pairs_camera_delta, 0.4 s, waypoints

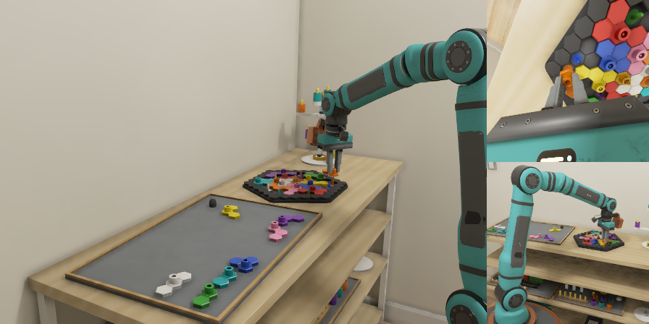R 306 24 1614, 0 96 27, -93 9 -35, 18. Camera 511, 0 -97 -26

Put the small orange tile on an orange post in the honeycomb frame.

position x=+0 y=+26 z=+6 rotation rx=+0.0 ry=-0.1 rz=-0.1 grip=-18
